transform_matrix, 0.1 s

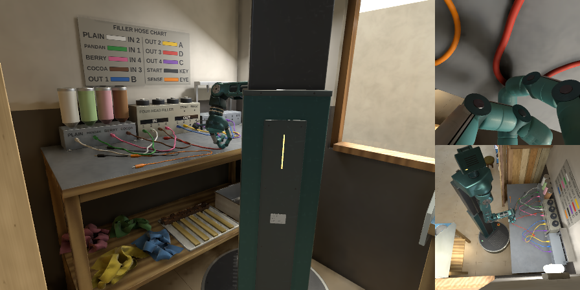R 199 199 11, 30 -17 -94, 80 -50 34, 11, tips 0 29 106, 6 4 147, -4 2 145. Base. Camera -859 131 298, 96 8 -25, 8 -100 1
matrix: 0.526 0.798 0.295 0.199 0.850 -0.498 -0.170 0.199 0.011 0.340 -0.940 0.011; gripper: 0.011; thumb: 0.000 0.029 0.106; index: 0.006 0.004 0.147; middle: -0.004 0.002 0.145
base: 0.000 0.000 0.000

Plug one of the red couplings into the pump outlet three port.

matrix: 0.427 0.848 0.314 0.217 0.904 -0.402 -0.145 0.170 0.003 0.345 -0.938 0.009; gripper: 0.016; index: -0.009 -0.005 0.136; middle: 0.009 -0.006 0.135
